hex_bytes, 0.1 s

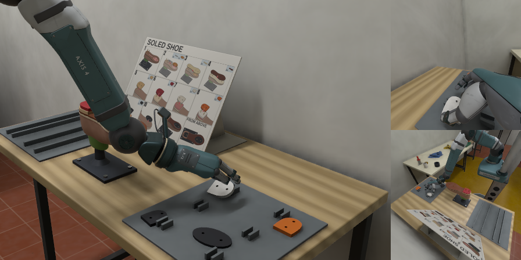R 59 472 897, 49 67 56, 78 -6 -62, 41, tips 15 8 125, 15 86 126, 7 43 74. Base. Camera 1306, 0 37 93, 100 0 0

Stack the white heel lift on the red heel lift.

80080080080080080091F800800800800800800800800800800800800
